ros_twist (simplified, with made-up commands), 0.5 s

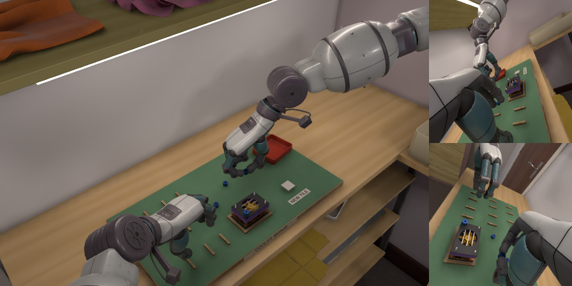R 674 -48 90, -1 0 -100, 35 94 -1, 0, tips 24 43 133, 27 71 135, 9 56 79. L 596 172 97, 11 -32 -94, -31 89 -34, 62, tips 21 -17 153, 33 -99 154, 9 -99 154. Base. Camera 135 471 799, 61 -48 -63, -64 -77 -3

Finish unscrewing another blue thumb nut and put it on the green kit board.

right_twist: {linear: {x: 0.020, y: -0.004, z: -0.106}, angular: {x: -0.01, y: -0.01, z: -0.22}}
right_gripper: {position: 0.000}
right_thumb: {thumb_x: 0.000, thumb_y: 0.000, thumb_z: 0.000}
right_index: {index_x: 0.000, index_y: 0.000, index_z: 0.000}
right_middle: {middle_x: 0.000, middle_y: 0.000, middle_z: 0.000}
left_twist: {linear: {x: 0.000, y: 0.000, z: 0.000}, angular: {x: 0.00, y: 0.00, z: 0.00}}
left_gripper: {position: 0.062}
left_thumb: {thumb_x: 0.000, thumb_y: 0.000, thumb_z: 0.000}
left_index: {index_x: 0.000, index_y: 0.000, index_z: 0.000}
left_middle: {middle_x: 0.000, middle_y: 0.000, middle_z: 0.000}
cmd_vel: {linear: {x: 0.000, y: 0.000}, angular: {z: 0.000}}
